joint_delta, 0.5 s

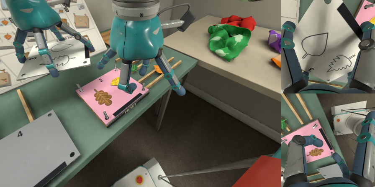R joints 53 37 -63 127 -115 102 147, 301 -122 903, 0 0 -100, -59 81 0, 33, tips 0 -23 112, 92 0 112, 0 23 111, -96 0 108. L joints 86 18 -87 68 -89 75 -35, 494 14 905, 0 -1 -100, -19 -98 1, 126, tips 0 84 116, 85 0 116, 0 -85 116, -85 0 116. Torso joints 486. Base. Head -30 50. Camera 143 -37 1075, 56 -32 -77, -50 -87 0

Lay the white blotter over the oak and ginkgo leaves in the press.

R500500500500500500500499t500500500i504500496m500500501r500500500 L500500500502499498503500t500499501i497500502m500504502r502501502 B500501493
